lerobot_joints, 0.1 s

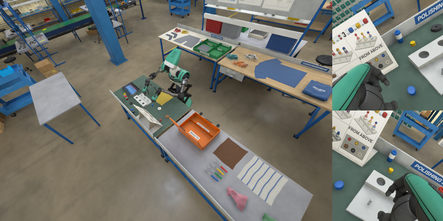R joints 63 30 -41 101 39 -84 46, 608 -94 129, 3 18 -98, 100 3 3, 22, tips 15 21 124, 15 73 126, 6 43 75, -10 40 66, -21 39 59. L joints 63 29 -40 100 38 -85 43, 613 102 131, 3 -18 -98, -100 3 -3, 23, tips 15 -21 125, 15 -73 125, 7 -44 74, -10 -41 66, -21 -39 60. Torso joints 198. Base. Camera 1284 1420 1656, -34 -53 -78, -75 65 -12
{"right_j1.pos": 63.0, "right_j2.pos": 30.4, "right_j3.pos": -41.4, "right_j4.pos": 100.7, "right_j5.pos": 38.5, "right_j6.pos": -84.3, "right_j7.pos": 45.5, "right_grip.pos": 23, "right_thumb_x.pos": 15.0, "right_thumb_y.pos": 21.0, "right_thumb_z.pos": 124.4, "right_index_x.pos": 15.4, "right_index_y.pos": 72.7, "right_index_z.pos": 125.7, "right_middle_x.pos": 5.8, "right_middle_y.pos": 43.1, "right_middle_z.pos": 74.6, "right_ring_x.pos": -10.2, "right_ring_y.pos": 39.9, "right_ring_z.pos": 66.0, "right_little_x.pos": -21.1, "right_little_y.pos": 39.3, "right_little_z.pos": 59.1, "left_j1.pos": 62.7, "left_j2.pos": 29.5, "left_j3.pos": -39.7, "left_j4.pos": 99.5, "left_j5.pos": 38.1, "left_j6.pos": -84.8, "left_j7.pos": 43.3, "left_grip.pos": 24, "left_thumb_x.pos": 14.7, "left_thumb_y.pos": -20.6, "left_thumb_z.pos": 124.6, "left_index_x.pos": 14.9, "left_index_y.pos": -72.9, "left_index_z.pos": 125.5, "left_middle_x.pos": 6.6, "left_middle_y.pos": -43.5, "left_middle_z.pos": 74.0, "left_ring_x.pos": -10.1, "left_ring_y.pos": -40.6, "left_ring_z.pos": 65.8, "left_little_x.pos": -21.2, "left_little_y.pos": -38.7, "left_little_z.pos": 60.0, "t1.pos": 197.5, "forward.pos": 0.0, "left.pos": 0.0, "turn_left.pos": 0.0}

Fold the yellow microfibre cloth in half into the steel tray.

{"right_j1.pos": 62.8, "right_j2.pos": 30.6, "right_j3.pos": -41.2, "right_j4.pos": 100.7, "right_j5.pos": 38.8, "right_j6.pos": -84.1, "right_j7.pos": 45.3, "right_grip.pos": 23, "right_thumb_x.pos": 15.2, "right_thumb_y.pos": 20.8, "right_thumb_z.pos": 124.4, "right_index_x.pos": 15.3, "right_index_y.pos": 72.8, "right_index_z.pos": 125.7, "right_middle_x.pos": 5.7, "right_middle_y.pos": 43.1, "right_middle_z.pos": 74.7, "right_ring_x.pos": -10.3, "right_ring_y.pos": 39.9, "right_ring_z.pos": 65.9, "right_little_x.pos": -20.7, "right_little_y.pos": 39.3, "right_little_z.pos": 59.3, "left_j1.pos": 62.9, "left_j2.pos": 29.2, "left_j3.pos": -39.9, "left_j4.pos": 99.3, "left_j5.pos": 37.9, "left_j6.pos": -84.9, "left_j7.pos": 43.4, "left_grip.pos": 24, "left_thumb_x.pos": 14.9, "left_thumb_y.pos": -20.5, "left_thumb_z.pos": 124.6, "left_index_x.pos": 14.8, "left_index_y.pos": -73.0, "left_index_z.pos": 125.4, "left_middle_x.pos": 6.5, "left_middle_y.pos": -43.5, "left_middle_z.pos": 73.9, "left_ring_x.pos": -10.2, "left_ring_y.pos": -40.7, "left_ring_z.pos": 65.9, "left_little_x.pos": -20.8, "left_little_y.pos": -38.6, "left_little_z.pos": 60.0, "t1.pos": 197.5, "forward.pos": 0.2, "left.pos": 25.1, "turn_left.pos": 0.0}
